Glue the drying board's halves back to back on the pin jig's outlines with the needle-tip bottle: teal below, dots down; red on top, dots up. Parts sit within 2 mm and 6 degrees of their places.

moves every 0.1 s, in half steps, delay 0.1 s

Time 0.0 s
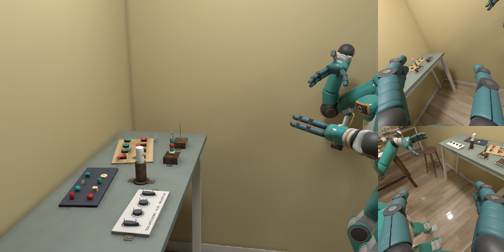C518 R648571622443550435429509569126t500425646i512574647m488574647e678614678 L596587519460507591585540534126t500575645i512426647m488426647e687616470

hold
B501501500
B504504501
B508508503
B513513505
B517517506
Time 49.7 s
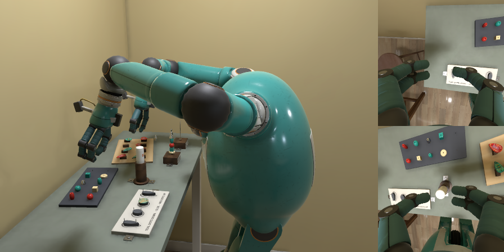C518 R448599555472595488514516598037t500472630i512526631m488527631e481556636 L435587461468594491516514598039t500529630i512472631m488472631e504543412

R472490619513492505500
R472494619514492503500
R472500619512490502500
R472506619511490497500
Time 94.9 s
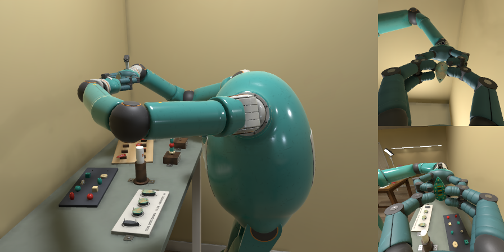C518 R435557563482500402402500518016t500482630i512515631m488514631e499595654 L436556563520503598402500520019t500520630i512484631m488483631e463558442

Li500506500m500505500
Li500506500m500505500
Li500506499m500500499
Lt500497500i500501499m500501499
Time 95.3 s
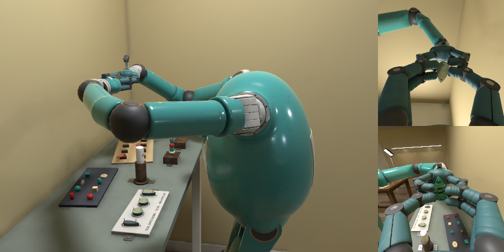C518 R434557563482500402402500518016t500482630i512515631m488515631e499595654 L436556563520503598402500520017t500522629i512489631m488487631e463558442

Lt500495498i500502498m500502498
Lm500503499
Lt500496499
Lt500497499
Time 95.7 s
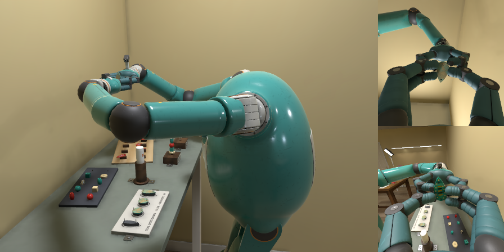C518 R434557563482500402402500518016t500482630i512515631m488515631e499595654 L436556563520503598402500520016t500520629i512488631m488486631e463558442

hold
Lm500504498
Rt500502499i500498500m500498499
Rt500499500i500499500m500499500
Rt500498500i500502500m500502500
Rt500497500i500503500m500503500
Rt500496500i500505500m500505500
Rt500492500i500509500m500509500 Lm500503499
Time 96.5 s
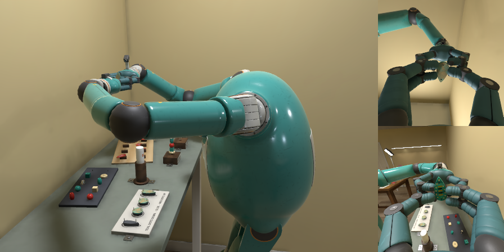C518 R434557563482500402402500518020t500480630i512517631m488517631e499595654 L436556563520503598402500520016t500520629i512489631m488487630e463558442

Rt500484501i500517500m500514500 Lt500498499
Rt500489501i500517500 Li500502499
Rt500495501i500514500
Ri500504500
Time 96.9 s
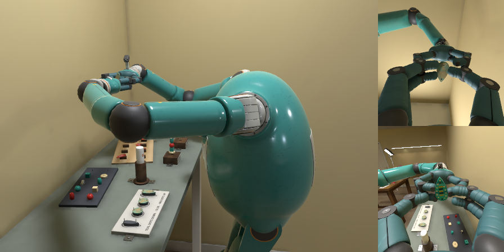C518 R435558563482500402402500518047t500467631i512533630m488530631e499596654 L436555563520503598402500520015t500521630i512489631m488487631e463558442

R500500504t500501499i500497500 L498500495t500497499
R502500514 L497500485
R508504529504502497500i500496500 L494504468498500504500
R517510541510502494500 L495510448493502510500
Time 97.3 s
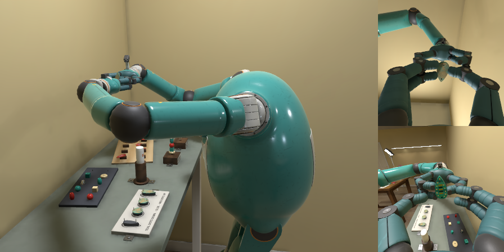C518 R435558565482500402402501518047t500468630i512533630m488531631e501595656 L436555561520503598402500520015t500521630i512489631m488487631e464558440

R525522531520504488500 L501524433485506519500
R529540501533508479500 L508544423478510534500
R531552475545510474500 L514558417471512543500
R532556465548512473500 L516562416467514546500e543466461
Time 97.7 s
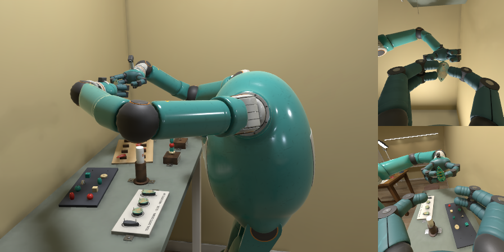C518 R440565569479521405403508523046t500468630i512531630m488531631e506585664 L436563546522520595405484525015t500521630i512489631m488487631e472554431

R533556463548516473500 L516564416467516546500
R535558464548518473500 L516564416465518545500
R535560464550520474500 L517566414466522543500
R533558463549524476500 L519564415467524542500
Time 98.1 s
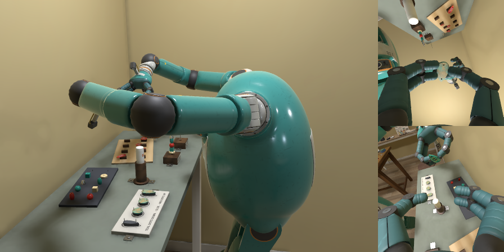C518 R447578561476557422409516539046t500468630i512531630m488531631e502567663 L440578527521550584418462543015t500521630i512489631m488487631e481549424

R531558462547526479500 L518566417465526541500
R534560461548528482500 L517566419465530538500
R534562461547528484500 L516564418464532535500
R529564461544528485500 L516564416463534533500
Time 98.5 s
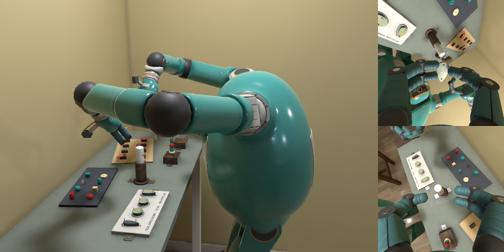C518 R453590555474581448420512558046t500468630i512531630m488531631e493557654 L444591511518572567440455565015t500521630i512489631m488487631e486548420

R518566466535524489500 L518566417464536531500
R505564473523516494500 L519566420464538526500
R496554482511506497500 L519566420463540524500
R494536490503502499500 L516566421462540521500
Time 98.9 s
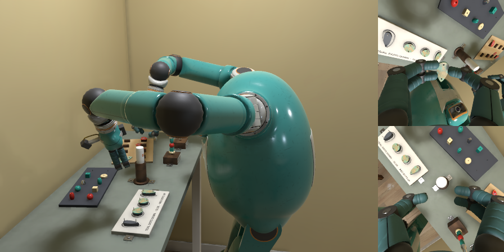C518 R457606548475594476432500573046t500468630i512531630m488531631e481554635 L448608490513592537474467591015t500521630i512489631m488487631e493547416

R497520494 L518566422463540519500
L517568423463538519500
L514568438469532516500e510502494
L510568460481520510500e501506498
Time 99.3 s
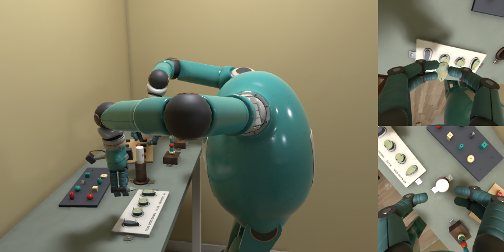C518 R456610547475594477432500573046t500468630i512531630m488531631e481555634 L451623472506600507505492600015t500521630i512489631m488487631e496548414

R499500502 L504556479491510504500
L502538492
L500520500
L502510501
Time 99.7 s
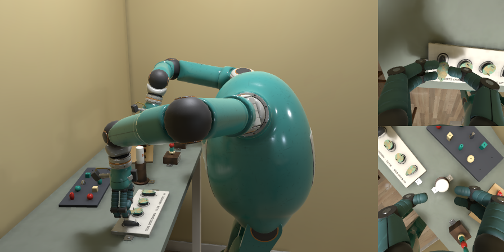C518 R456610547475594477432500573046t500468630i512531630m488531631e480555634 L452633468503600501512499599015t500521630i512489631m488487631e495550414

hold
hold
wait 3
R501498498 L500498500
hold
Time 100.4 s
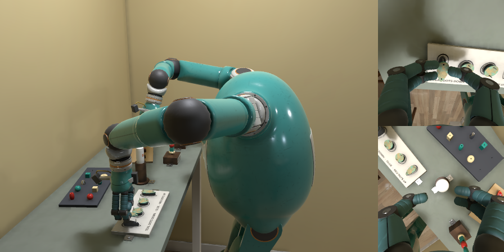C518 R456610547475594477432500573046t500468630i512531630m488531631e480555634 L452634468503600501512499599015t500521630i512489631m488487631e495550414

hold
Lt500497498i500501500m500503498
hold
hold
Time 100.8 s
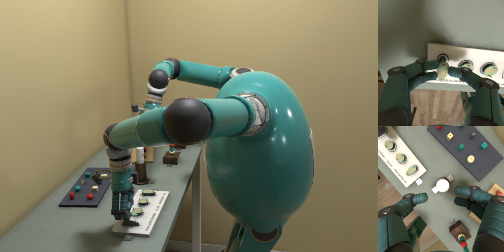C518 R457609547475594477432500573046t500468630i512531630m488531631e480555634 L452634468503600501512499599015t500521630i512489631m488487630e495550414

L500504500502502496500
L500508500507502495500
L501510498508500493500
L501508498507500495500
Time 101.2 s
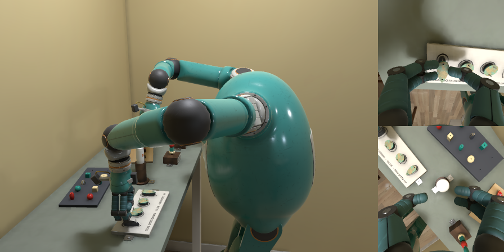C518 R456609547475594477432500573046t500468630i512531630m488531631e480555634 L452635468506600504513495599015t500521630i512488631m488487630e495550413

L500506500
L498502499503500499500
L500500500
hold
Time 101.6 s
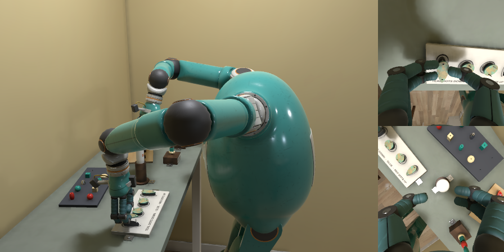C518 R457609547475594477432500573046t500468630i512531630m488531631e480555634 L452636468508599507513492599015t500521630i512488631m488487630e495551413

hold
hold
L500500500500504504500
L503500499502510513500
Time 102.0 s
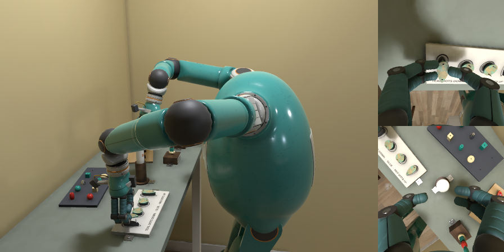C518 R456609547475594477432500573046t500468630i512531630m488531631e480555634 L452636468507600507514492599015t500521630i512488631m488487630e496551413

R502500501 L503500499502510514500
L503502499
L500506500
L500508500
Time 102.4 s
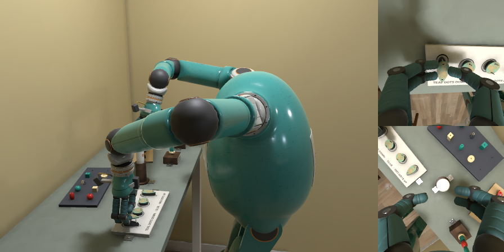C518 R457609547475594477432500573046t500468630i512531630m488531631e480555634 L453636468501600508519492598015t500521630i512488631m488487630e498550412

L500510500
L500510500
L500510500
L500512500
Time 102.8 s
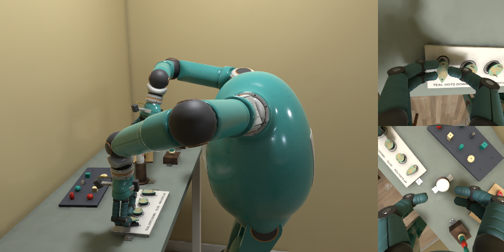C518 R457609547475594477432500573046t500468630i512531630m488531631e480555634 L453638468501600508519492598015t500521630i512488631m488487630e498551412

L500512500
hold
hold
R498502499
R496506498
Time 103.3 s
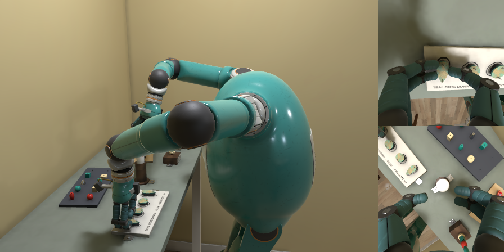C518 R457609547475594477432500573046t500468630i512531630m488531631e480555634 L453640468501600508519492598015t500521630i512488631m488487630e497551412

R492512498
R488522498
R484532496
R486536493
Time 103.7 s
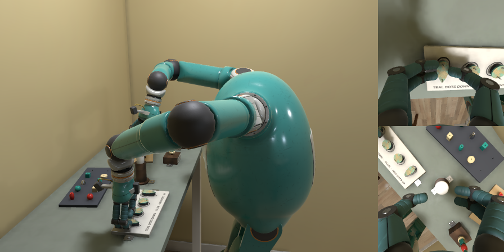C518 R455612546475594477432500573046t500468630i512531630m488531631e480557634 L453640468501600508519492598015t500521630i512488631m488487630e497551412

R488532492
R492526494
R496516495 Li500502499m500502499
R496508498
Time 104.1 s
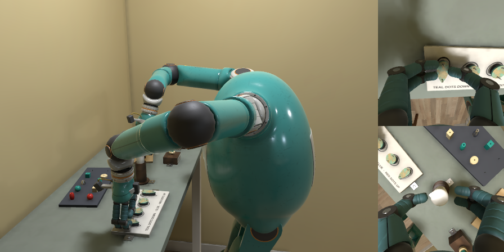C518 R452620545475594477432500573046t500468630i512531630m488531631e479562632 L453640468501600508519492598015t500521630i512488631m488487630e497551412

hold
hold
hold
Rt500503500i500495500m500496500 Lt500498499i500501500m500501500
Lt500501500i500501500m500501500
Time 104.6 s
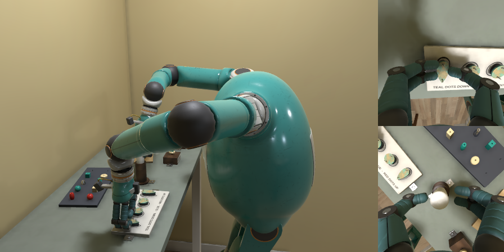C518 R452620545475594477432500573045t500468630i512530630m488531631e478562631 L453640468501600508519492598015t500521630i512488631m488487630e497551412

Rt500504500i500495500m500495500 Lt500502500i500498500m500498500
Rt500506500i500495500m500494500 Lt500503500i500497500m500497500
Ri500495501m500494500 Lt500505500i500493500m500493500
Ri500495501m500494500 Lt500503500i500490499m500492500
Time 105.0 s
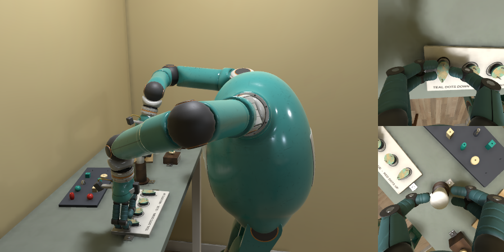C518 R452620545475594477432500573032t500474630i512524631m488524631e478562631 L453640468501600508519492598022t500524630i512485631m488484630e497551412

Rt500502500i500495500m500494500 Lt500501500
Rt500502500i500494500m500494500 Lt500499500
Rt500503500i500494500m500494500 Li500498500
Rt500504500i500494500m500494500 Lt500499500
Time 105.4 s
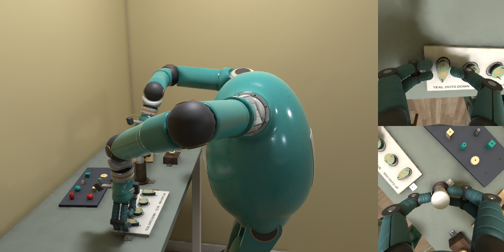C518 R452620545475594477432500573023t500477630i512517631m488517631e479562631 L453640468501600508519492598029t500524629i512478630m488478630e497551412

Rt500500499i500494499m500499499
Rt500501499i500499499m500498499
Rt500504498i500498498m500497498
Rt500504498i500499499
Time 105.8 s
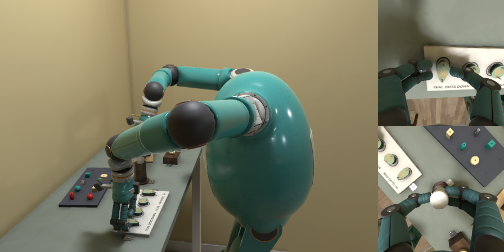C518 R452620545475594477432500573022t500476630i512515631m488516631e479562631 L453640468501600508519492598029t500524629i512478631m488478630e497551412

R500496500i500499499m500498499 L500496500
R500486500 L500486500
R500466500t500502499 L499472502501500503500
R502448501 L497458505499500506500
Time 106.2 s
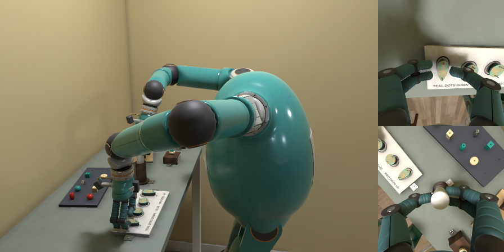C518 R452617545475594477432500573022t500477629i512516631m488517631e479560632 L452637468500600508519492598029t500524629i512478631m488478630e498550412

R502436501e507456499 L493444510495500513500
R500430500 L485434519490498524500
R502430492m500497498 L479426527489498530500
R507438479i500498499 L474422534491498531500
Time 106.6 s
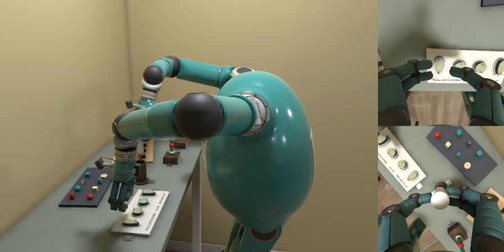C518 R452602544475594477432500573022t500477629i512516631m488517631e480551631 L449623472484599502519501598029t500524629i512478631m488478630e501546412

R512458450t500503499 L468416535493500526500
R520494414 L465416536495500518500
R524524393 L465418536499500511500
R525540391 L466422534503500506500e470482523
